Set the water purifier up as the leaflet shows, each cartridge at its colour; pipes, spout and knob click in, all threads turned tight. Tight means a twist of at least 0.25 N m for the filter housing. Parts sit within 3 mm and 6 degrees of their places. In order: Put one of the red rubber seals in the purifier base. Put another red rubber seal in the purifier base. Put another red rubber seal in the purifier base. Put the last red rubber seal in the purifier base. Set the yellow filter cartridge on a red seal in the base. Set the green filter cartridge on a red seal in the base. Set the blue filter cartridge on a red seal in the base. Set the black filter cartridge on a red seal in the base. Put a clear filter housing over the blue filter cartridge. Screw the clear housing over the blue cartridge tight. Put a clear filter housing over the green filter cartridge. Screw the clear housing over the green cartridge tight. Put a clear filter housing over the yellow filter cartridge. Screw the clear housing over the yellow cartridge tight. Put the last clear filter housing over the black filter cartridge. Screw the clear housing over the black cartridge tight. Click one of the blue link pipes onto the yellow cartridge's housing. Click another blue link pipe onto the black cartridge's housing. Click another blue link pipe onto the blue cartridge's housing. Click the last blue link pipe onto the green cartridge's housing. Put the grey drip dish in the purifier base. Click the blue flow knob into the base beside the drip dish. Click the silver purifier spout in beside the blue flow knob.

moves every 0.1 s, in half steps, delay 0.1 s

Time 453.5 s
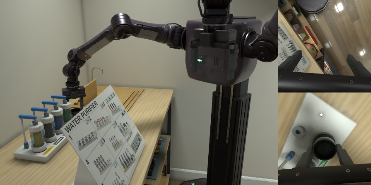C519 R414630563500600500592500538055e481521553 L552549435500600500568500427110e626478457

hold
hold
hold
R502500499
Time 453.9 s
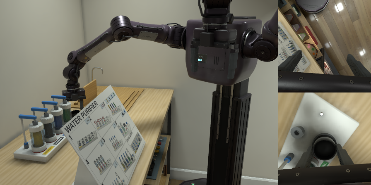C519 R414632563500600500593500538054e481523553 L552549435500600500568500427110e626477456

R502504499
R502508501e496524499
R502510501e496524499
R504510501e496520501
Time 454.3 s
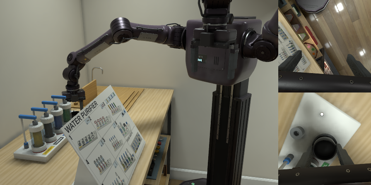C519 R414634563500600500592500538054e480526552 L552549435500600500568500427110e626477457

R502508501e496520501
R502506499500500500500e498518499
hold
R504498501
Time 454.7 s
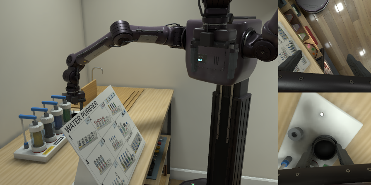C519 R414636563500600500593500538054e480528552 L552549435500600500568500427110e626477456

hold
hold
R502498499500500500512
hold
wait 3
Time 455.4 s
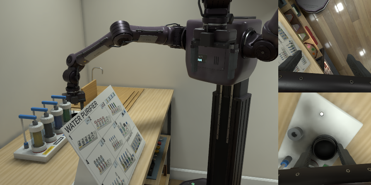C519 R414636563500600500593500538066e480528552 L552549435500600500568500427110e626477456

hold
R504490501
R504470501
R509452508500498500500
R523442528500490500500
